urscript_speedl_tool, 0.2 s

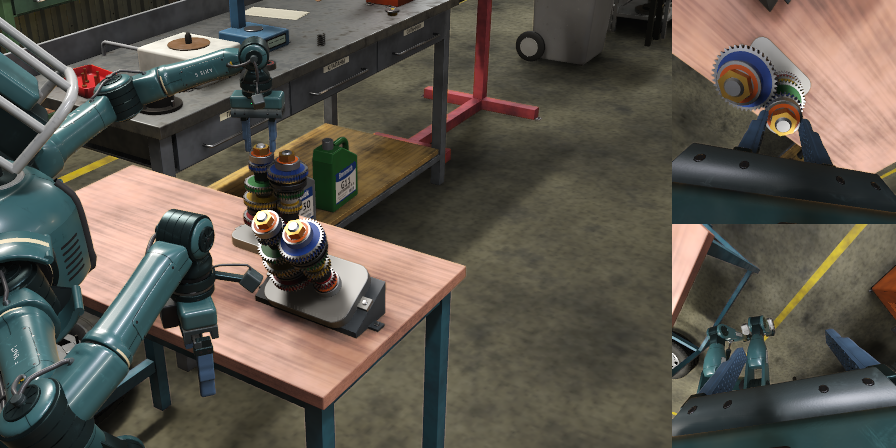R -214 761 1033, -1 100 0, 32 0 -95, 110. L -184 749 1811, 0 100 0, -99 0 11, 44. Base. Camera 985, -1 46 89, 100 2 0

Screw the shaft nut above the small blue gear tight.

speedl(in_tool([0.000, 0.000, 0.000, 0.00, 0.00, 0.00]), a=5) # right
rq_move(0) # right
speedl(in_tool([0.000, 0.000, 0.000, -0.01, 0.00, -1.94]), a=5) # left
rq_move(154) # left
set_base([0.000, 0.000, 0.00])
